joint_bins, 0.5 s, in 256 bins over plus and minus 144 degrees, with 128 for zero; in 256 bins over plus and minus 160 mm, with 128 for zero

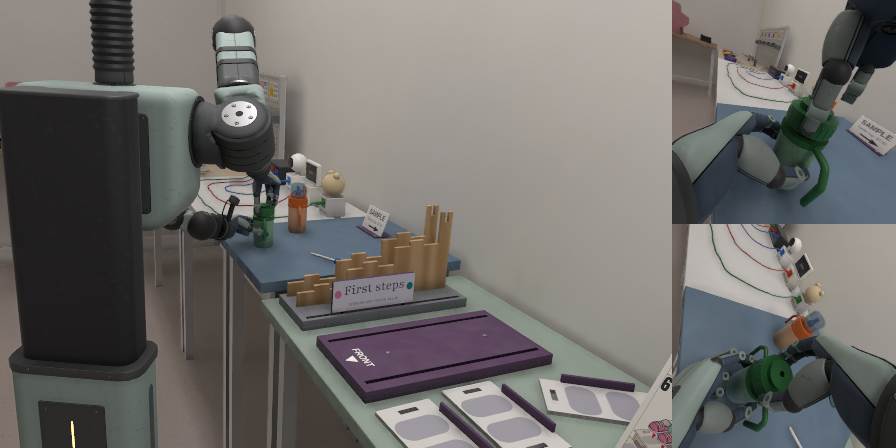R joints 129 -14 6 101 17 4 33, 571 -165 105, 1 0 -100, 93 -37 1, 47, tips 12 8 105, 20 68 105, 5 68 105, -8 36 47. L joints 74 -1 50 73 -23 51 -1, 567 -158 45, 38 -86 -34, -91 -41 0, 47, tips 12 -10 104, 20 -70 105, 5 -69 105, -9 -36 47. Torso joints 754. Base. Camera -948 -432 516, 96 5 -28, 7 -100 5

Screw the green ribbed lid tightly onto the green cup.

114 124 135 98 162 93 151 102 129 129 127 128 128 128 128 128 128 128 128 128 128 128 128 128 128 128 128 103 128 128 128 128 128 128 128 128 128 128 128 128 129 128 128 128
